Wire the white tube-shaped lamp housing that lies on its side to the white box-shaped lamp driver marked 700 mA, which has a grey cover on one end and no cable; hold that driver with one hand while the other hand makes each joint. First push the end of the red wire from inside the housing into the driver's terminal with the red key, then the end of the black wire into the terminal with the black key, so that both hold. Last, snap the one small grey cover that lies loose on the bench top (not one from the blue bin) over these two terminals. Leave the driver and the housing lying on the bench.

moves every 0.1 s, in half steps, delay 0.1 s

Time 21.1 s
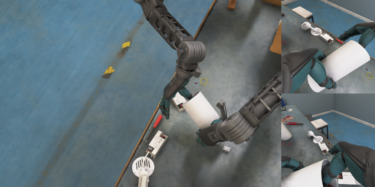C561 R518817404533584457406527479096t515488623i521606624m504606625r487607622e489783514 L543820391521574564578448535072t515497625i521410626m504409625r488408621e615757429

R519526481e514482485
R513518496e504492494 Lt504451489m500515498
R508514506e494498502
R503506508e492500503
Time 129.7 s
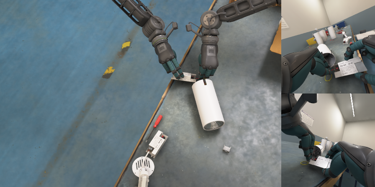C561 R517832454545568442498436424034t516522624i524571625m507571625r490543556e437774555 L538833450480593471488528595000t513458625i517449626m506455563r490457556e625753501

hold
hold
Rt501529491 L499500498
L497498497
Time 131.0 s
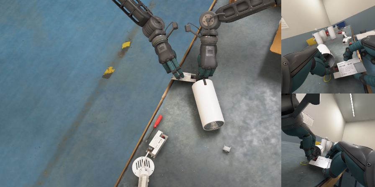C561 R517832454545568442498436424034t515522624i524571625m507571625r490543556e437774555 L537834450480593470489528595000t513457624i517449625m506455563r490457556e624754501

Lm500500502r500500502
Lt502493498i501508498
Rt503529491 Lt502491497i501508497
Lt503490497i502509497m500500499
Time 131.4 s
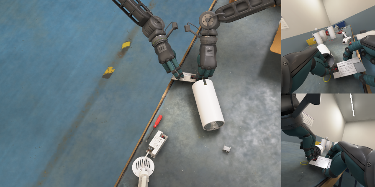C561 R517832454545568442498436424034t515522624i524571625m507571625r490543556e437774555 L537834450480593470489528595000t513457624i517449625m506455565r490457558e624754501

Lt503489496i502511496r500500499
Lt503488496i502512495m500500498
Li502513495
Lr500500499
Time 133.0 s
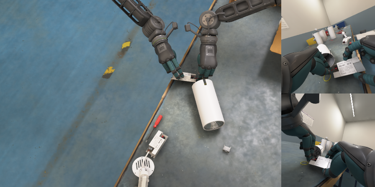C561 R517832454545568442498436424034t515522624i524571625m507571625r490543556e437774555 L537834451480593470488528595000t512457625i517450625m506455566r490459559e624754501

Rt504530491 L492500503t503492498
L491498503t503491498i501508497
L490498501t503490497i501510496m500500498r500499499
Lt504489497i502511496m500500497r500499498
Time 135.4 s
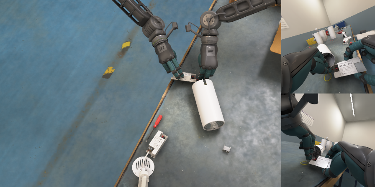C561 R517832454545568442498436424034t516522624i524571625m507571625r490543556e437774555 L538834450480593470489528595000t507453624i518455623m506454568r490458557e624754501

Lr500499499
Lm500500497
Lr500499499
hold
hold
Lm500501498
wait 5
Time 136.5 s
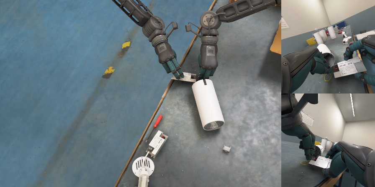C561 R517832454545568442498436424034t516522624i524571625m507571625r490543556e437774555 L538834450480593470489528595000t507453623i518455623m506453566r490457556e624754501

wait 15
Lt508490497i501508496r500500501
Lt508499500i500499500m500501501r500502504
Lt508510501i498488502m500503505r500502508
Lt508514501i498484502m500503508r500501507
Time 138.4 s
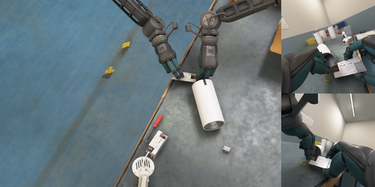C561 R517832454545568442498436424034t516522624i524571625m507571625r490543556e437774555 L538834450480593470489528595000t507453623i518455623m506454566r490458558e624754501

Lm500503506r500501506
Lm500500502r500501504
Li499493501m500500502
Li499498501
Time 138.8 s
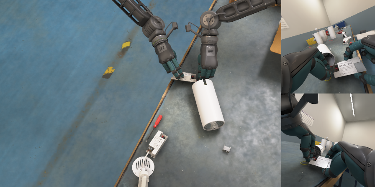C561 R517832454545568442498436424034t516522624i524571625m507571625r490543556e437774555 L538834450480593471489528595002t515466624i516440625m506457573r490460566e624754501

hold
hold
hold
R494498500 L501498502
R488496502 L499496504
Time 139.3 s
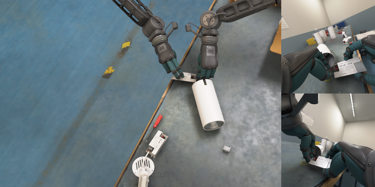C561 R517832454545568442498436424034t516522624i524571625m507571625r490543556e437774555 L538834450480593470489528595004t515467624i515439626m506457574r490460566e624754501

R480494503e480492498 L499494504i500500499
R478494503 L499492504
R482494502 L499492504
R488496502 L499494504
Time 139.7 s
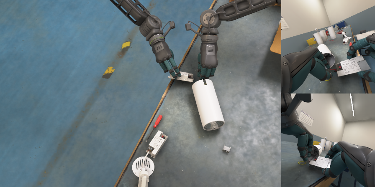C561 R513831455545568442498436424034t516522624i524571625m507571625r490543556e433773555 L538832451480593470489528595003t515467624i516440625m506457575r490460566e625753501

hold
R497498499
hold
hold
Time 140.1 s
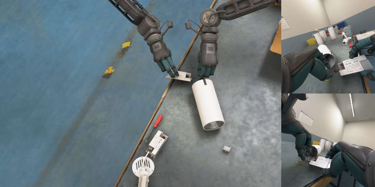C561 R512831455545568442498436424034t516522624i524571625m507571625r490543556e432773555 L538832452480593470489528595003t515467624i516439625m506457575r490460566e625753501

hold
R498500501 L497500499497504492500
R496498501 L497502497495510485500
R494498502 L495502497492516475500e489500487
R494498500 L495504497490518470500
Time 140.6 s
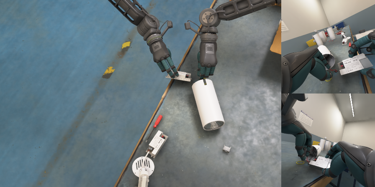C561 R512831455545568442498436424034t516522624i524571625m507571625r490543556e432773556 L537832451483594469493530595003t515467624i516439625m506457575r490460566e624754501

R494498500 L495504497489520468500
R494496500 L493504498489520468500
R494498502 L495504497489520466500
L495506497490520465500
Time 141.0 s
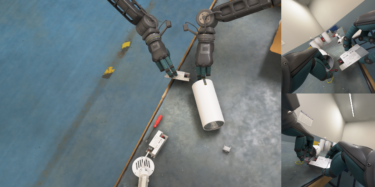C561 R510831455545568442498436424034t516522624i524571625m507571625r490543556e430773556 L537833451499593464513536592004t515467624i516439625m506457575r490460566e622755499

L495506497490520465500
L495504497489520468500
L496504499489520468500
L496506499489520468500
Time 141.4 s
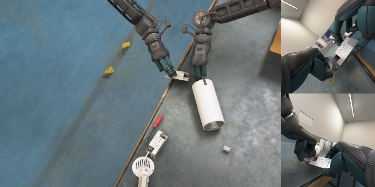C561 R510830455545568442498436424034t516522624i524571625m507571625r490543556e430773556 L537834450515588455535538586004t515467624i516439625m506457575r490460566e618756497

L495506497489520466500
Rt502529491i497485497 L495506497489520466500e485500488
L496506499489520468500
L496506499490520470500
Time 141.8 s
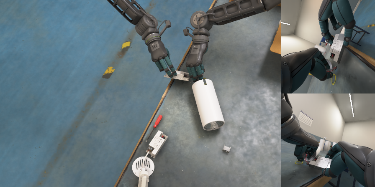C561 R510830455545568442498436424034t515522624i523571626m507571625r490543556e430773556 L536835449528578444557533575004t515467624i516439625m506457575r490460566e615757495

L497508499493516473500
L497504499494512481500
Rt502527492i499486496m500489496 L499500498497506491500
hold
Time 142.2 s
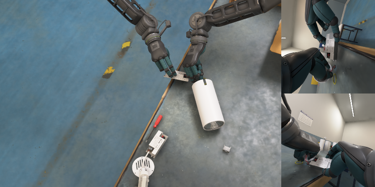C561 R510831455545568442498436424034t515522624i522571626m506571625r490543556e430773556 L536835449534570437570526566004t515467624i516439625m506457575r490460566e613758495

Rt502526492
Rt503527492
Rt503528491
Rt503529491i499485496m499488496 L503502497
L508504491
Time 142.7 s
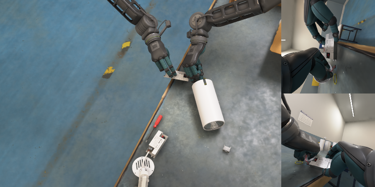C561 R510830455545568442498436424034t515522624i523571626m507571625r490543556e430773556 L536835448534569437570526566004t515467624i516439625m506457575r490460566e613758494

Rt503530490m500487495 L511506488
L509506489
hold
L501502497
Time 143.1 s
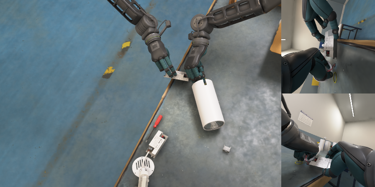C561 R510830455545568442498436424034t515522624i523571626m507571625r490543556e430773556 L537836446534570437570526567004t515467624i516439625m506457575r490460566e614757494

hold
hold
Rt503529491m499487496
Lt500495500i501503501
hold
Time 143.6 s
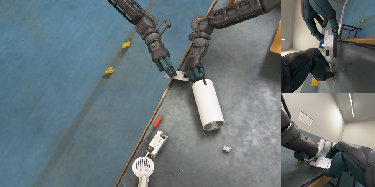C561 R510830455545568442498436424034t515522624i523571626m508571625r490543556e430773556 L538836446534570437570526567003t515466624i516440625m506457575r490460566e614757494

Lt500495500i501504500
Lt500495500i500506500
Lt500495500i500506500
Rt504528492m499488496 Li500506500
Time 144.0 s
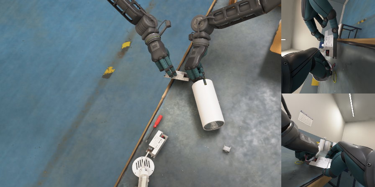C561 R510830455545568442498436424034t515522624i523571626m508571625r490543556e430773556 L538836446534570437570526567000t515460625i516445626m506457574r490460566e614757494

Lt500495499i501506498
Lt501491497i502510497m500500497r500500497
Lt501490496i502511496
Lt500491497m500500497r500500497
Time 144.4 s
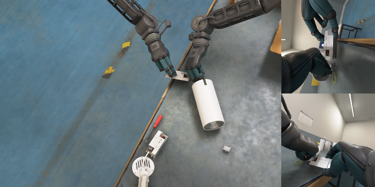C561 R510830455545568442498436424034t515522624i523571626m507571625r490543556e430773556 L538836446534570437570526567000t516458624i517449626m506457572r490460564e614757494

Lm500500497r500500497
Lm500500497r500500497
Lm500500497
Lm500500497r500500497
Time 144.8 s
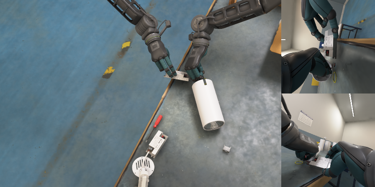C561 R510830455545568442498436424034t515522624i523571626m507571625r490543556e430773556 L538836446534570437570526567000t516458624i517448626m506457569r490460561e614757494

Lm500500497
L500496500502500499500m500500497r500499497
L499488503504500501500m500500497
L499476503511500502500r500499498
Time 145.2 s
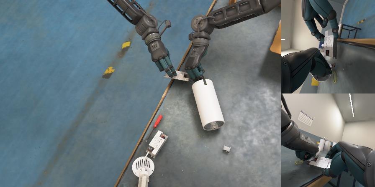C561 R510831456545568442498436424034t515522624i523571626m507571625r490543556e430773556 L538836446534570437570525567000t516458624i517448626m506457566r490459558e614757494

L501468502516500503500m500499498r500499499
L502464499518500502500
L501464497520500504500r500499499
L501466496518500502500m500499499r499499499
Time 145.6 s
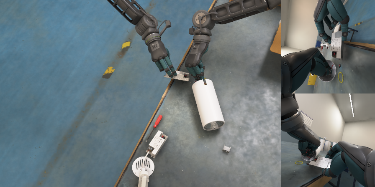C561 R510830455545568442498436424034t515522624i523571626m507571625r490543556e430773556 L538829447533578447569518570000t515458624i517448626m506456563r490458556e619751493

L500472494514502504500e513470489
L501482496509500501500
L501492497504500501500
hold
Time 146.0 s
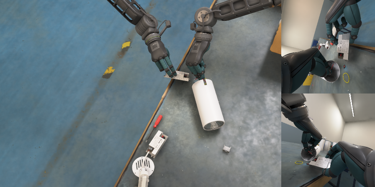C561 R510830455545568442498436424034t515522624i523571626m507571625r490543556e430773556 L538825446532582452569514571000t515458624i517448626m506455563r489457556e621747492

hold
hold
hold
L500504500
L500510500t500495498i501505498m500501503r501501502
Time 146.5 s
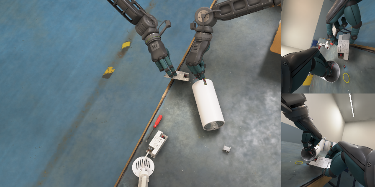C561 R510830455545568442498436424034t515522624i523571626m507571625r490543556e430773556 L538825446532582452569514571000t515458624i517448626m506455563r489457556e621747492

L500512500t500502499i500498499m500502507r501501505
L500510500t500507500i499493500m500500508r501502509
L499506498t500508500i499492500m500502506r500502508
L499504498t500508500i499493500m500501504r500501505
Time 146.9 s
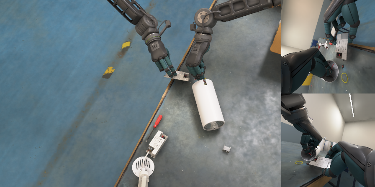C561 R510830455545568442498436424034t515522624i523571626m507571625r490543556e430773556 L538827446532582452569514571000t515461624i516444625m506456570r490459562e620748492

L500502500500494506500t499504500i499497500m500501503r500500502
L499500503500490513500t500501500r500500501
L499498504503484520500i500501500m500499502
L499496504502480525500
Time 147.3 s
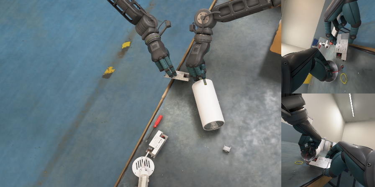C561 R510831455545568442498436424034t515522624i523571626m507571625r490543556e430773556 L537828446529584454565518574003t515467624i516440625m506457573r490460566e620749493

L499498504503478527500
Ri499486497m499488496 L499498504501478527500
L499498504501478527500
L499498504500478525500
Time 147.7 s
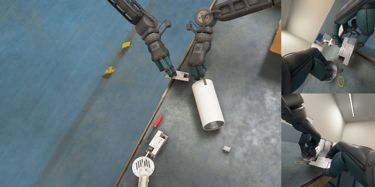C561 R510830455545568442498436424034t515522624i524571626m507571625r490543556e430773556 L537827448520589459549527583002t515466624i516441625m506456574r490460566e621750495

L497498505502478525500
Rt504526492 L497498505503478527500
Ri498486496 L499498504501478527500
Rm499489496 L499498504500480525500
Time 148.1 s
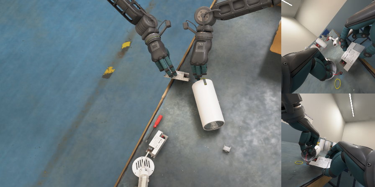C561 R510830455545568442498436424034t516522624i524572626m507571625r490543556e430773556 L536827449509592463530533590002t515466624i516441625m506456574r490460566e622752497

Rm499488496 L499500504501484521500e499502503
Rt503528491i498485496 L499500503501488515500
Rt503530490i498484496m499487495 L500498500501492508500
Rt503531490m499486495
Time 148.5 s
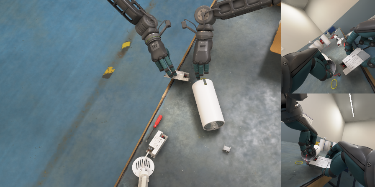C561 R510830455545568442498436424034t516522624i523572625m507571625r490543556e430772556 L536827449502593464516536592002t515466624i516441625m506456574r490460566e622752497

L501500502
hold
hold
L498504501497506492500
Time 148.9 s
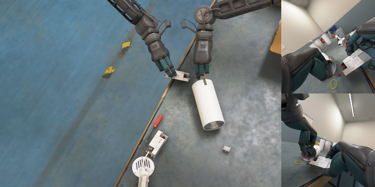C561 R510830455545568442498436424034t516522624i523572626m506571625r490543556e430772556 L536827450501593464514535592002t515466624i516441625m506456574r490460566e622753497

L498506501495510485500
Rt502530490m500487496 L497508499492514477500
L499510498490516472500
L499512498490518470500
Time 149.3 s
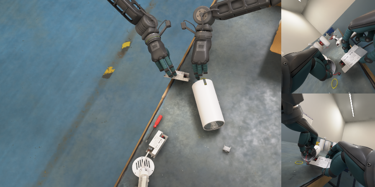C561 R510831455545568442498436424034t516522624i523572626m507571625r490543556e430772556 L536828449508591460525537590002t515466624i516441625m506456574r490460566e621753497

L498514501490520470500
L498514501490520470500
L500514500490520470500
Rt502529491 L499512498490518470500
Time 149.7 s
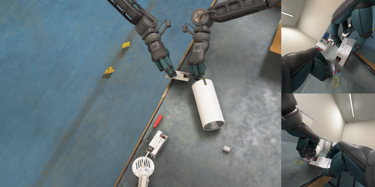C561 R510831455545568442498436424034t516522624i523572626m507571625r490543556e430772556 L536831449523584450547535581002t515466624i516441625m506456574r490460566e618755496

L497512499490518470500
L498514501490518470500e486504490
L500514500490520472500
L500510500492516475500
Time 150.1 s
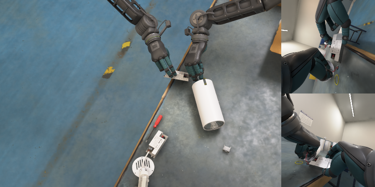C561 R510831456545568442498436424034t515522624i523572626m507571625r490543556e430773556 L536833449532574441564529571002t515466624i516441625m506456574r490460566e615756494

L500508500494510483500
Rt502528491i499485496 L503510495497504491500
L507514489
L506512487
